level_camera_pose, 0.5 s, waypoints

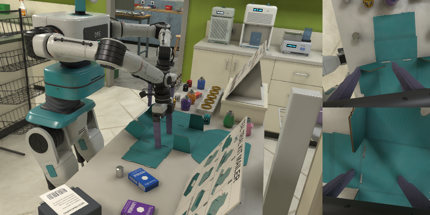R 57 600 1111, 10 99 -4, 35 0 94, 127. L 32 536 1315, -1 100 0, 94 1 -34, 91. Base. Camera 1415, 3 38 92, 100 -8 0
R514650528510599496535500594127 L508634579499600500594501466091 B500500500

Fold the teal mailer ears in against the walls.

R514654528510599497534500594128 L520632574500600500594500466087
